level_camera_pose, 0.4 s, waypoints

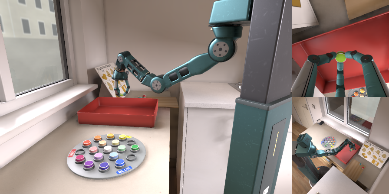R -163 302 1135, 0 100 1, 58 1 -82, 25, tips 0 -21 153, 20 11 153, -15 9 152. Base. Camera 1239, 0 27 96, 100 1 0
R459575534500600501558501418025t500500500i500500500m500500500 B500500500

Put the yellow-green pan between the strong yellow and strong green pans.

R454575509500600500566500425010t500511495i487490494m512494494
